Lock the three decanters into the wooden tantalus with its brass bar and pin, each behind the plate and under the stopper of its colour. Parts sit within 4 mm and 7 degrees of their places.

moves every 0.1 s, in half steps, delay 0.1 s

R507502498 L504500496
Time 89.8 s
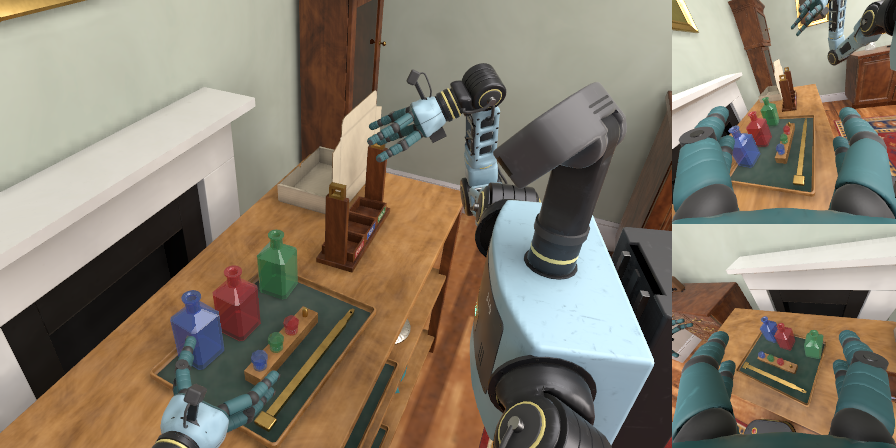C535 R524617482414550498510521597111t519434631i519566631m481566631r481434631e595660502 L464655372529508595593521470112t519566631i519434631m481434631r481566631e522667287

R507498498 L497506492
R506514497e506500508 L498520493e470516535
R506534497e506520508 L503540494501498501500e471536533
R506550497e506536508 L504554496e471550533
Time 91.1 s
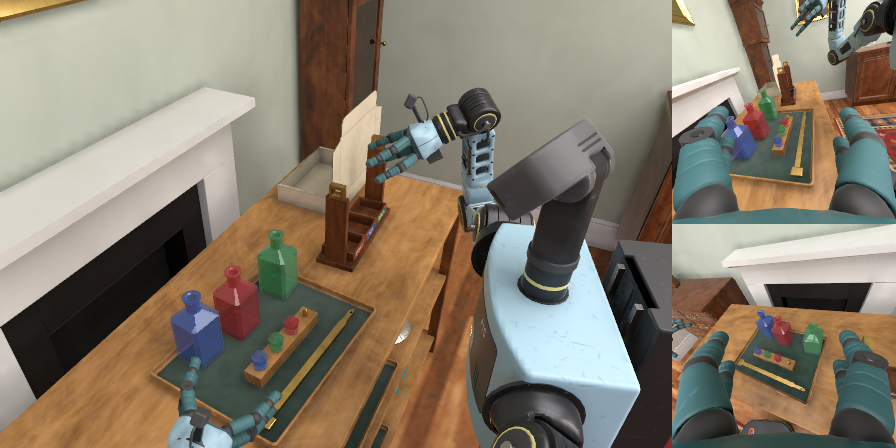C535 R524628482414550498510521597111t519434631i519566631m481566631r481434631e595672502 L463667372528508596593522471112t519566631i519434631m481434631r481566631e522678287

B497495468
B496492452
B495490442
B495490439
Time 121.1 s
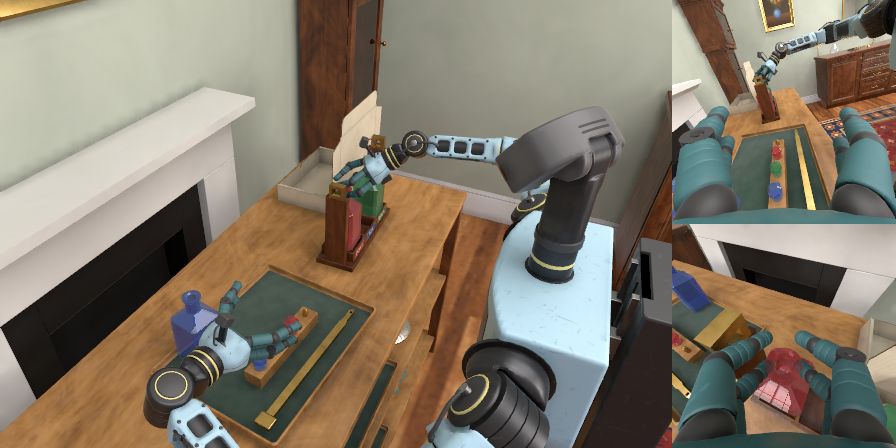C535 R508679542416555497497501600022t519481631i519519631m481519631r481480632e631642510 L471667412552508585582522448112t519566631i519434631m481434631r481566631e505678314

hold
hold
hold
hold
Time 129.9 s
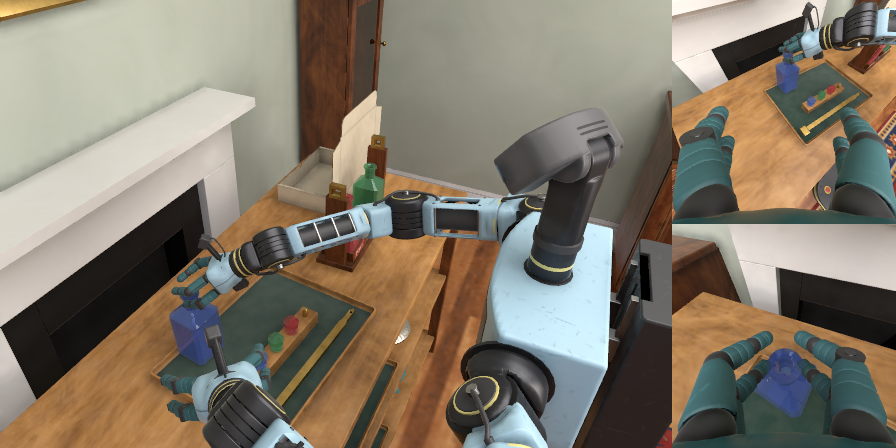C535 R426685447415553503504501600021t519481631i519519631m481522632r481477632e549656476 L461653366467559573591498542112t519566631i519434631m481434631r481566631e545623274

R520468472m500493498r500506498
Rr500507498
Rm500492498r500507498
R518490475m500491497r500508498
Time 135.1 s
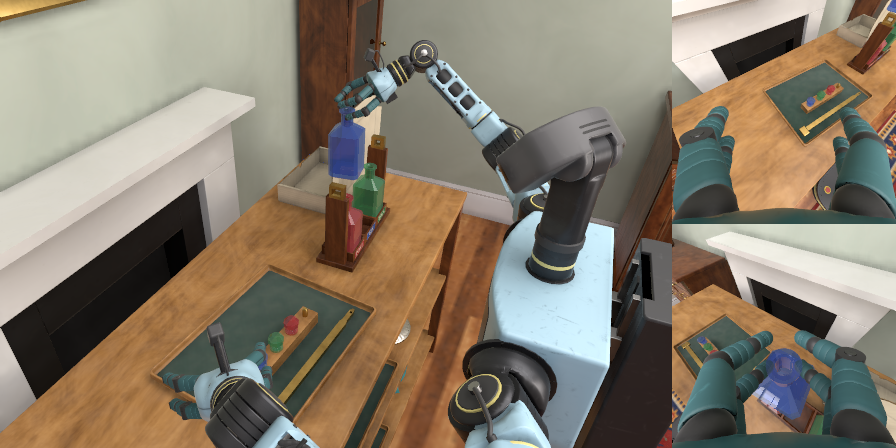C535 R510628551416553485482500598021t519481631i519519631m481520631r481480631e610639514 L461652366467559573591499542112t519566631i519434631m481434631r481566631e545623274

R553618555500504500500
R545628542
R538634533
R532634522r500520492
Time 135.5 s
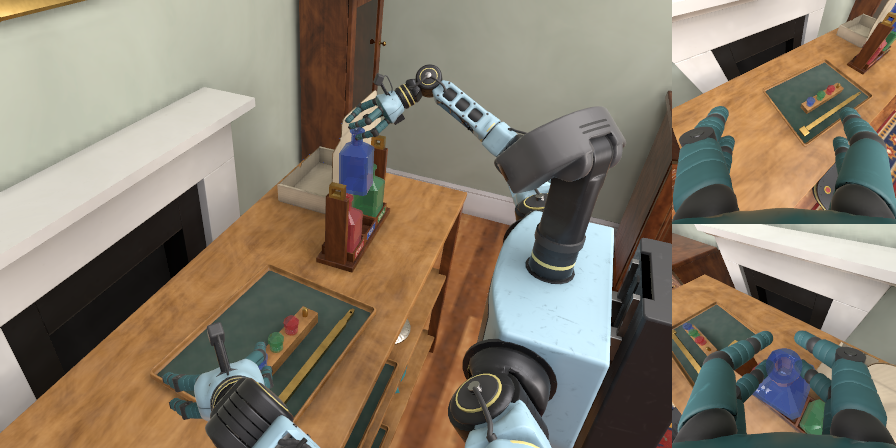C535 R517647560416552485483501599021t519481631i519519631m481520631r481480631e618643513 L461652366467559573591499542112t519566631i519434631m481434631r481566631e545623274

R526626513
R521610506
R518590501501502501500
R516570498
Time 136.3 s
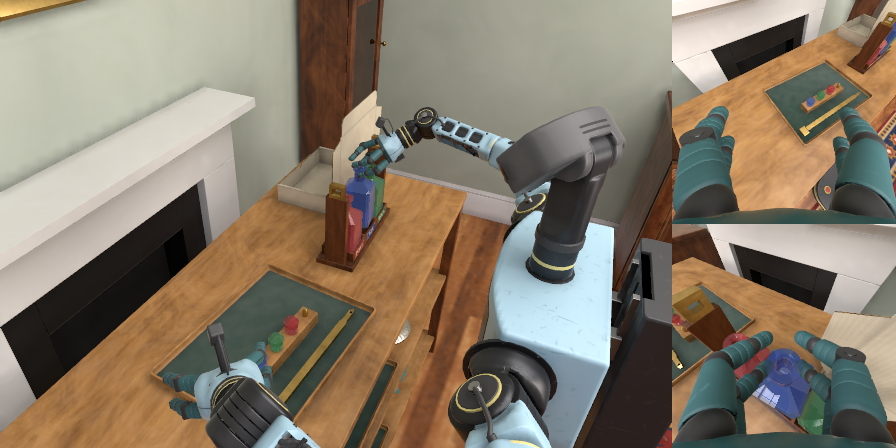C535 R520675564416552486484501599021t519481631i519519631m481519631r481480631e623648512 L461652367467559573591499542112t519566631i519434631m481434631r481566631e545623274

hold
Rr500521491
hold
R511498494500502500500
R508502494500508500500
R505506494500514500500m500477490
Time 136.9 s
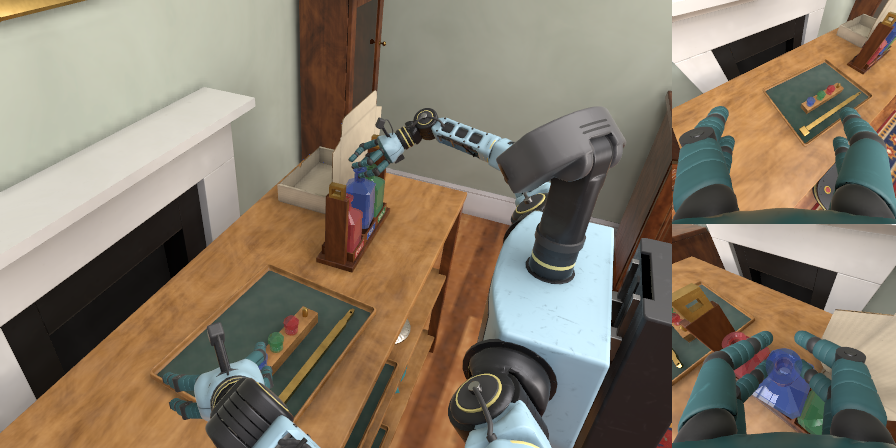C535 R520676564416553486484501599021t519481631i519519631m481519631r481481631e623648512 L461652366467559573591499542112t519566631i519434631m481434631r481566631e545623274

R504508493501518501500
R505508494501516501500
R508510494
R511512494501506501500r500521491
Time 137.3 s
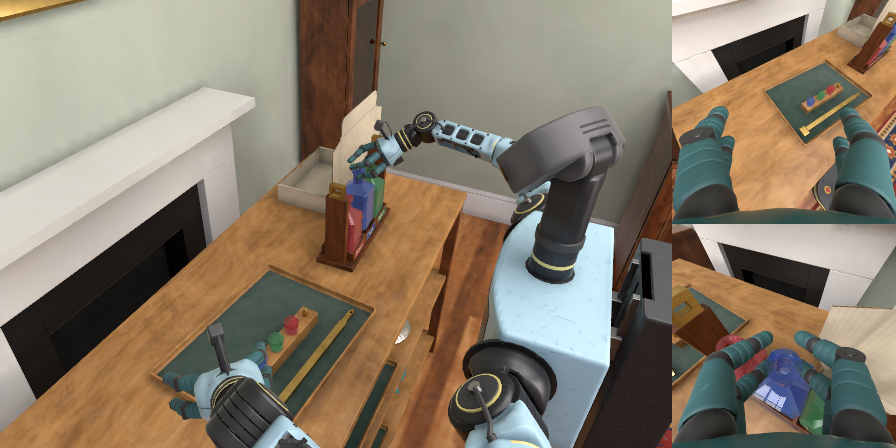C535 R519677565415553493492501600021t519481631i519519631m481519631r481481631e626647512 L461652366467559573591499542112t519566631i519434631m481434631r481566631e545623274

R511512494
R511510494
hold
hold
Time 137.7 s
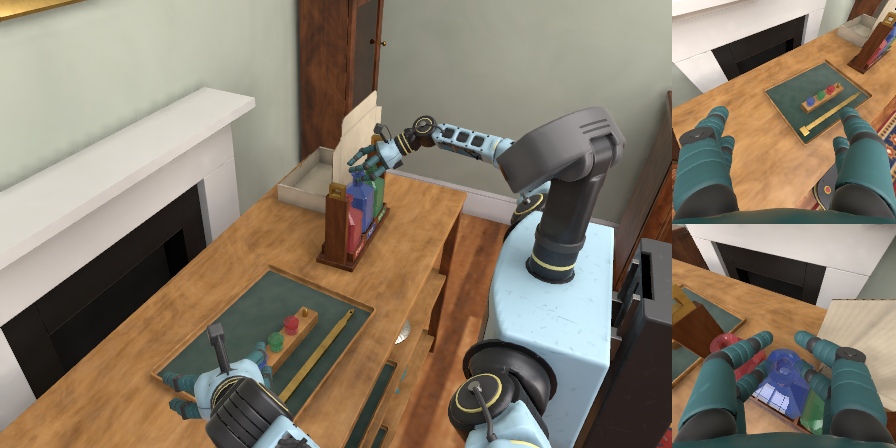C535 R518680565415553495494500600021t519481631i519519631m481519631r481481631e626647511 L461652367467559573591499542112t519566631i519434631m481434631r481566631e545623274

hold
hold
R513504493
R514512491
R514520491
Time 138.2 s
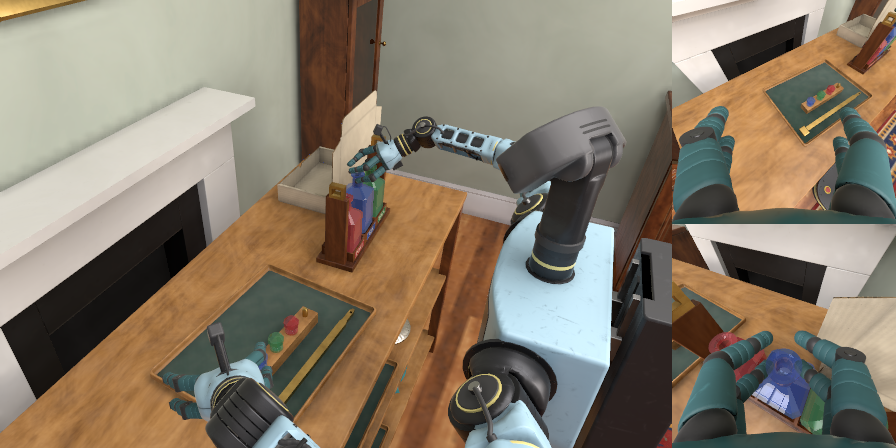C535 R518680565415553495494501600021t519481631i519519631m481519631r481481631e626647511 L461652366467559573591499542112t519566631i519434631m481434631r481566631e545623274

R517522491e454530509
R517524491e454530509
R517520491t500494500i500506500m500482491r500516492e458530507
R514514491t500487500i500513500m500491493r500507494e455532507 Le442520509
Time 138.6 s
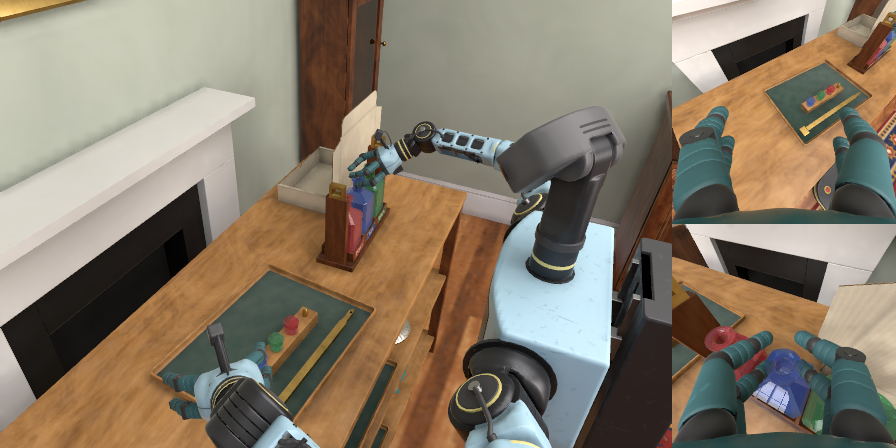C535 R519684564415553495494501600021t519481631i519519631m481519631r481481631e627647511 L461652366467559573591499542112t519566631i519434631m481434631r481566631e545623274

Rm500493494r500505495
Rm500496495r500504496
Rm500498498r500502498
Rm500500499r500500499
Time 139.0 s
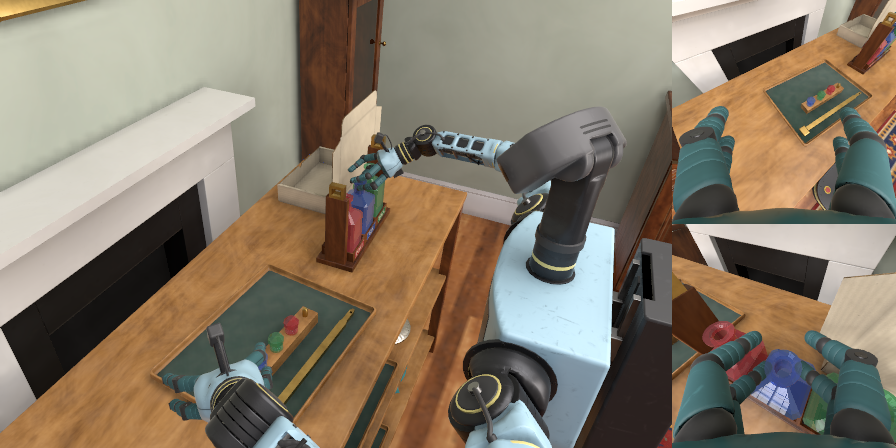C535 R519686564415553495494500600045t519469631i519530631m481520628r481479629e627647511 L461652366467559573591498542112t519566631i519434631m481434631r481566631e545622274

Ri500501500m500502500r500498500
Rm500504501r500497500
Rm500505502r500495501
Rm500506502r500493502
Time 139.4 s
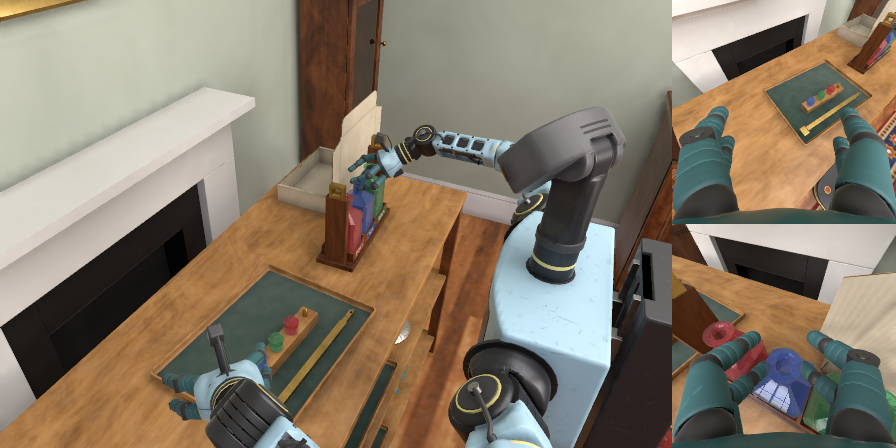C535 R519686564415553495494500600047t519468631i519532631m481523628r481477628e627647511 L461652366467559573591499542112t519566631i519434631m481434631r481566631e545622274

Rm500507502r500493502
Rm500506502r500494502
Rm500505501
hold
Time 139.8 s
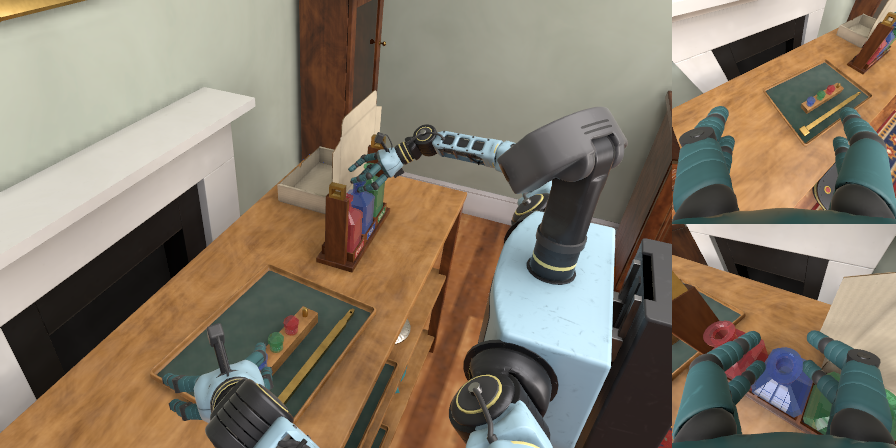C535 R519686564415553495494500600047t519468631i519532631m481529630r481470630e627647511 L461652366467559573591499542112t519566631i519434631m481434631r481566631e545622274

hold
R510494495
R510482495
R508458494
R507432493501498501500m500499500r500501500
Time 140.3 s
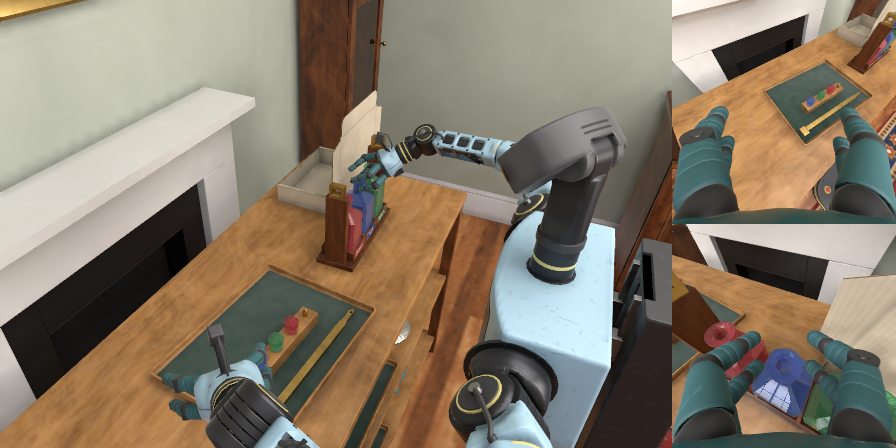C535 R519685564415553495494500600047t519468631i519532631m481532631r481468631e627646511 L461652366467559573591499542112t519566631i519434631m481434631r481566631e545622274

R501408479501496501500
R493396461501494501500
R481398433500490500500
R470408412500488500500
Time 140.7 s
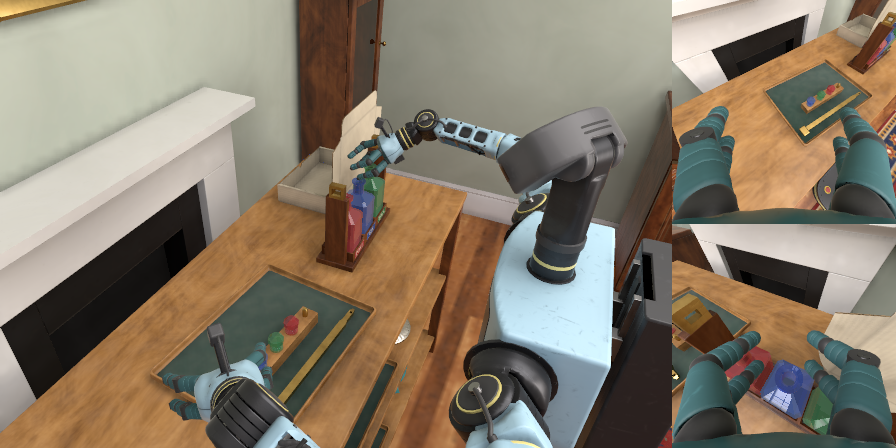C535 R518672561416553493492500600047t519468631i519532631m481531631r481469631e628644511 L461652366467559573591499542112t519566631i519434631m481434631r481566631e545622274

R463424394500484500500
R457438385501482501500
R451454377501480501500
R448470374500480500500
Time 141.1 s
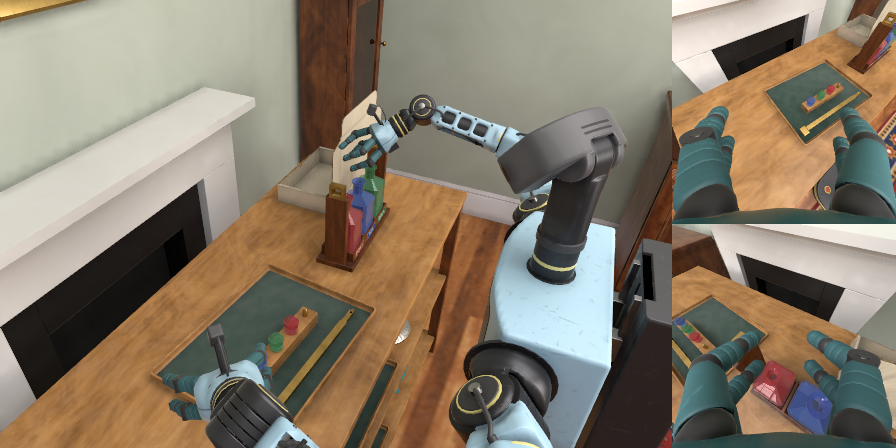C535 R511659546417554487485500599047t519468631i519532631m481531631r481469631e627642511 L461652366467559573591499542112t519566631i519434631m481434631r481566631e545622274

R445492374501478499500
R442512374500478497500
R442532377500478497500
R445548380500480497500e404540506
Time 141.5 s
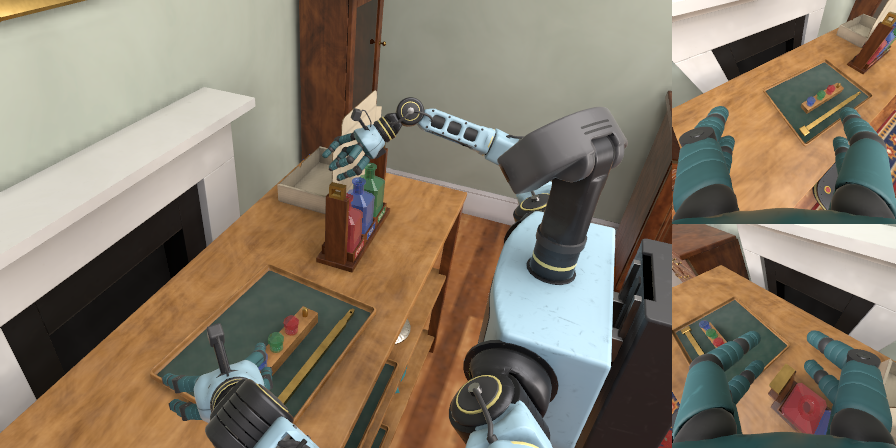C535 R501656526420556478473500596047t519468631i519532631m481531631r481469631e622645513 L461652366467559573591499542112t519566631i519434631m481434631r481566631e545622274

R451562383501480499500
R457568385501482499500
R462574385500482500500
R465578385500482500500
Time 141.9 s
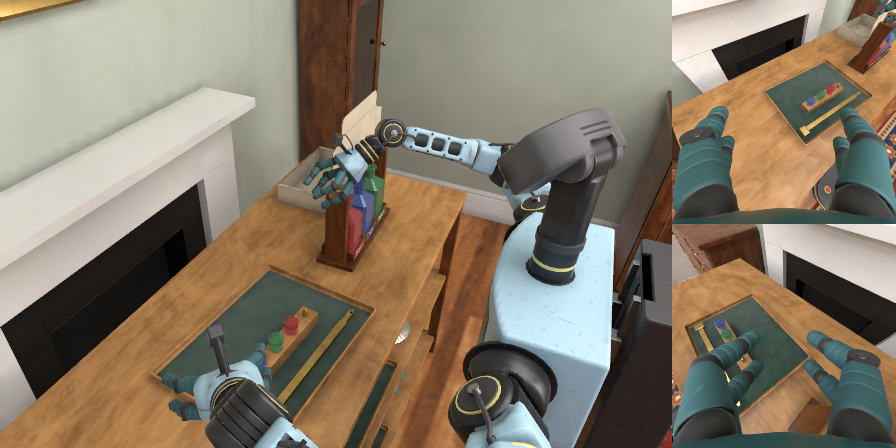C535 R492665507424557470463500593047t519468631i519532631m481531631r481469631e614649513 L461652366467559573591498542112t519566631i519434631m481434631r481566631e545623274

R468582385500482500500
R471582388500484500500
R474584388500484500500
R477586388500484500500
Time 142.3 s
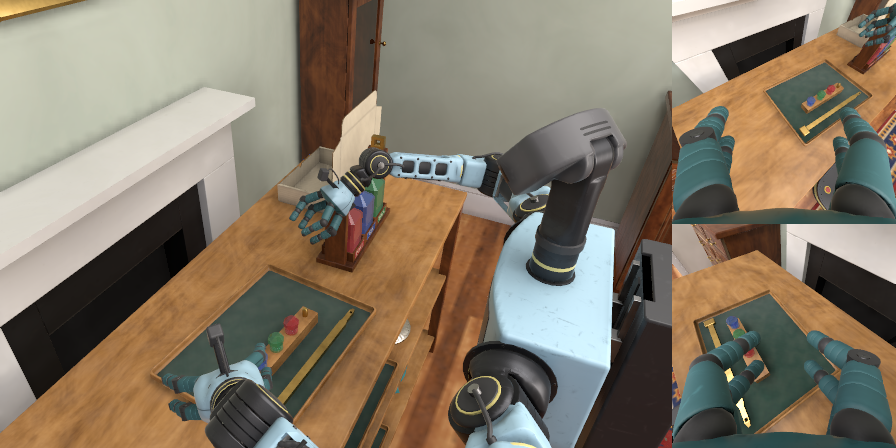C535 R485678488428558462454500589047t519468631i519532631m481531631r481469631e607655513 L461652366467559573591499542112t519566631i519434631m481434631r481566631e545623274

R478588389500484500500
R478592392500486500500
R480596399500486500500
R483594410501488501500
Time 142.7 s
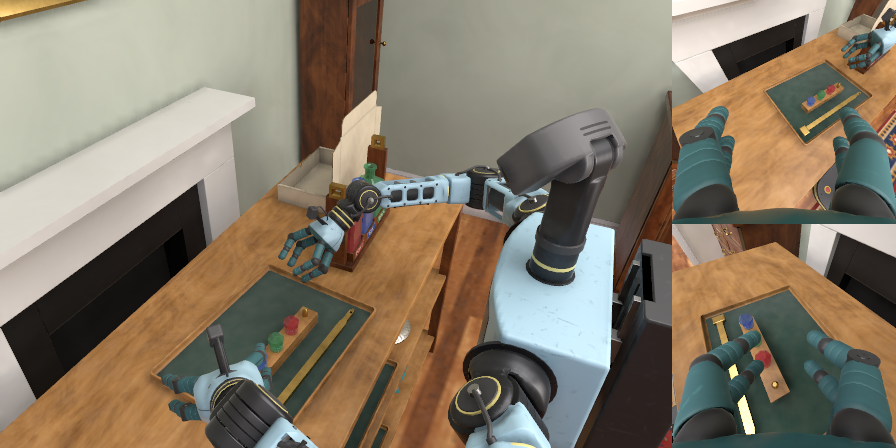C535 R480692470432558456446500584047t519468631i519532631m481531631r481469631e598662510 L461652366467559573591499542112t519566631i519434631m481434631r481566631e545623274

R488580431501492501500
R494560453501494501500
R501538476
hold
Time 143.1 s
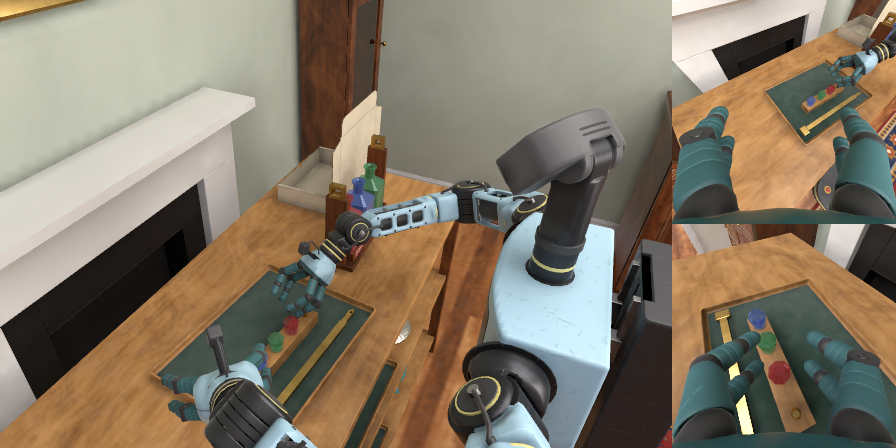C535 R477705458434558452441500581047t519468631i519532631m481531631r481469631e591669506 L461652366467559573591498542112t519566631i519434631m481434631r481566631e545623274

hold
hold
hold
R504500498
hold
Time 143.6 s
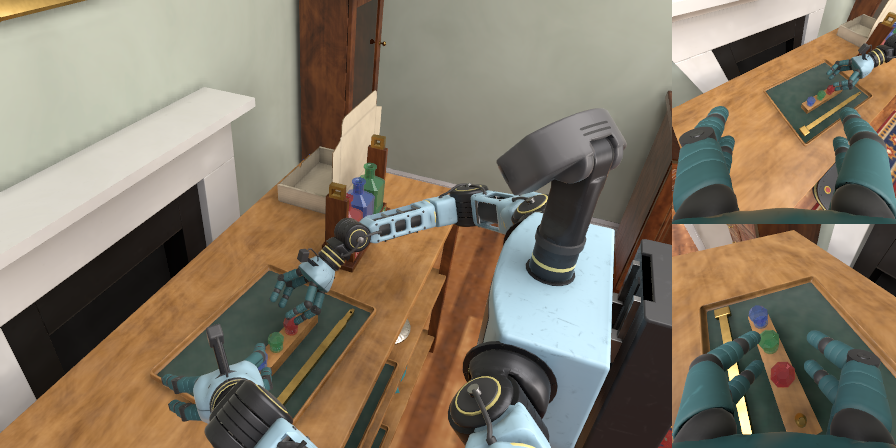C535 R477708457435558451440500580047t519468631i519532631m481531631r481469631e591670506 L461652366467559573591498542112t519566631i519434631m481434631r481566631e545623274

hold
R503500500
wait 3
R508516500t500505500i500495500m500496500r500504500
R511532500500500500500t500503499i500495499r500505499
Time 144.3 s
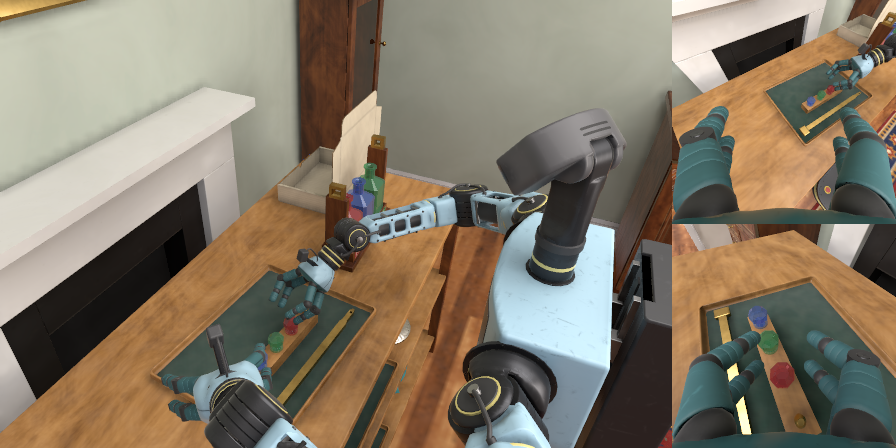C535 R477708457435558451440500580047t519468631i519532631m481531631r481469631e591670506 L461652366467559573591498542112t519566631i519434631m481434631r481566631e545623274

R511546500t500504500i500496500r500504500
R510546498t500503500i500495499m500495499r500505499
R507534498t500501500i500499500m500499500r500501500
Rt500503499i500495499m500495499r500505499
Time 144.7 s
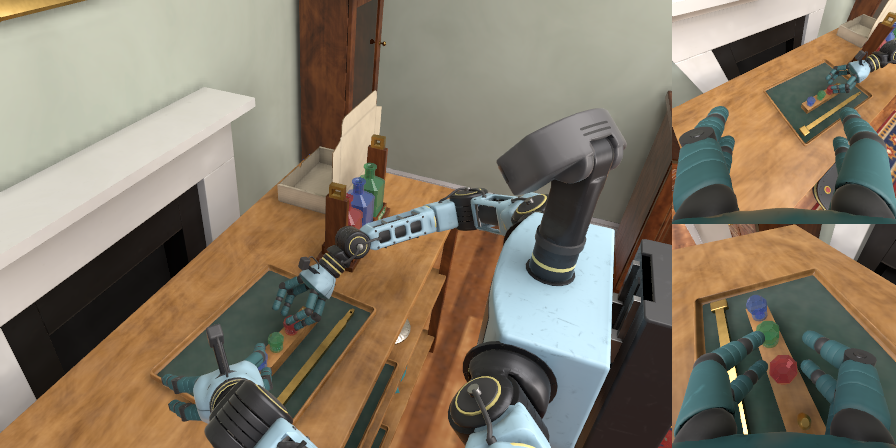C535 R478714457435558451440500580037t519473631i519526631m481526631r481474631e591672505 L461652366467559573591498542112t519566631i519434631m481434631r481566631e545623274

Rt500500501i500501501m500501501r500499501
Rt500504501i500496501m500496501r500504501
Ri500496501m500496501
Rt500502500i500498500m500498500r500501500
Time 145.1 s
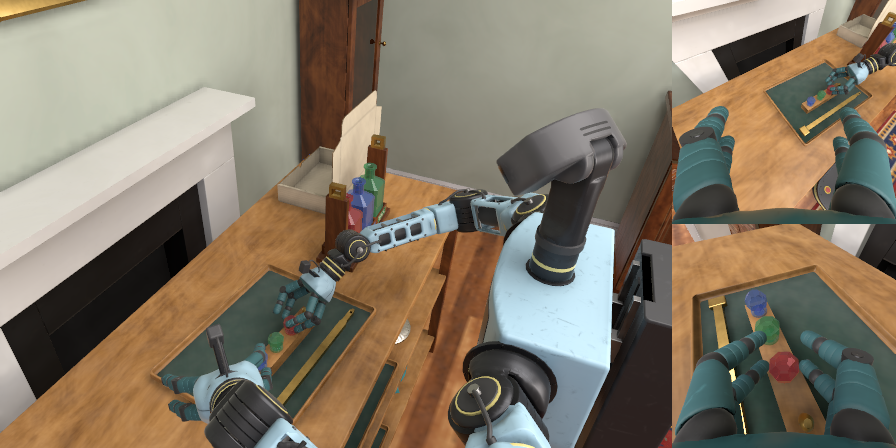C535 R478716457435558451440500580033t519475631i519524631m481525631r481476631e591673504 L461652366467559573591498542112t519566631i519434631m481434631r481566631e545623274

Rt500503499i500495499m500495499r500505499
Rt500506498i500491497m500490497r500510497
Rt500508497i500488495m500486495r500515495
R506496500
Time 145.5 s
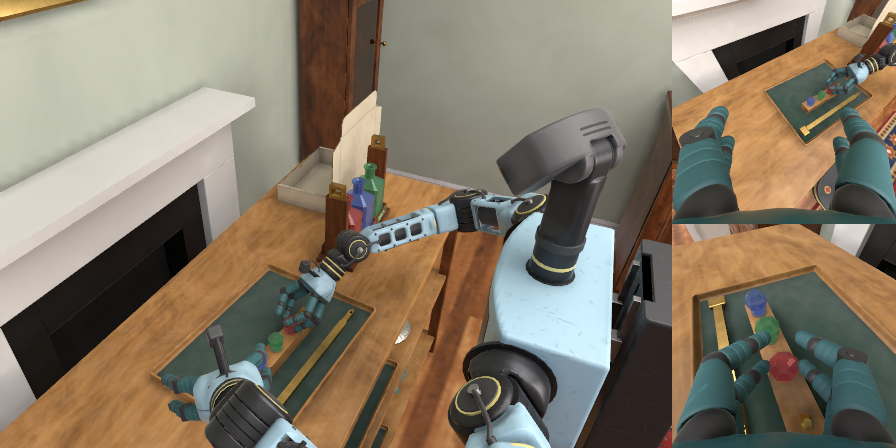C535 R478716457435558451440500580020t519481630i519517630m481522631r481477631e591673504 L461652366467559573591498542112t519566631i519434631m481434631r481566631e545623274

R506482500t500497502i500505502m500498500r500502500
R506464500
R504452498
R504450498r500504500
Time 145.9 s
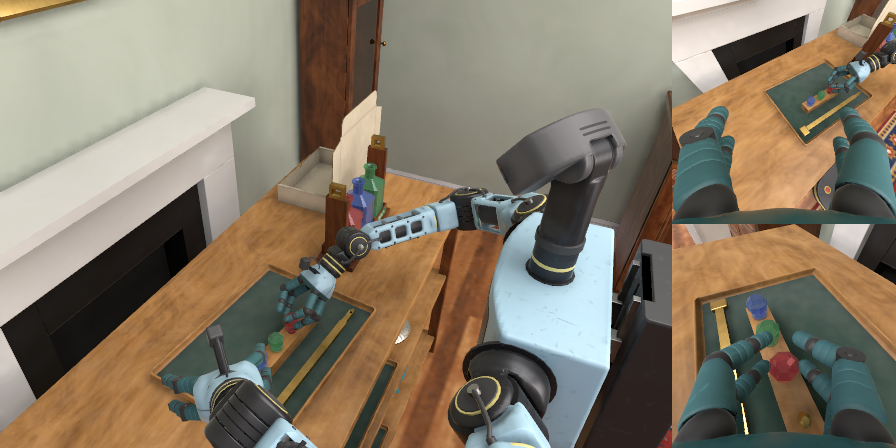C535 R478712457435558451440500580022t519480631i519518630m481523631r481477631e592672505 L461652366467559573591498542112t519566631i519434631m481434631r481566631e545623274

R504462498m500496500
Rr500505499
Ri500501500m500495499r500505499
Rm500494499
